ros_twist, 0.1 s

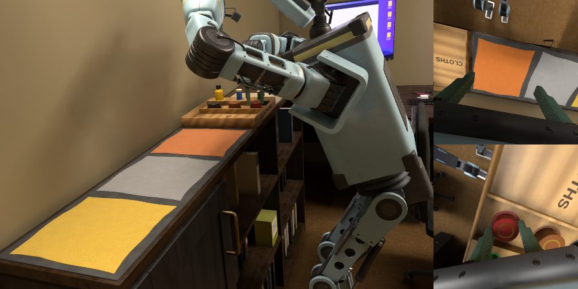R 371 -173 45, 0 0 -100, 82 58 0, 45. L 383 198 259, 0 0 -100, 0 100 0, 110. Base. Camera -106 1345 429, 38 -86 -33, -92 -37 -10

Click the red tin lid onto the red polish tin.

right_twist: {linear: {x: 0.000, y: 0.000, z: -0.007}, angular: {x: 0.00, y: 0.00, z: 0.00}}
right_gripper: {position: 0.036}
left_twist: {linear: {x: 0.000, y: 0.000, z: 0.000}, angular: {x: 0.00, y: 0.00, z: 0.00}}
left_gripper: {position: 0.110}
cmd_vel: {linear: {x: 0.000, y: 0.000}, angular: {z: 0.00}}
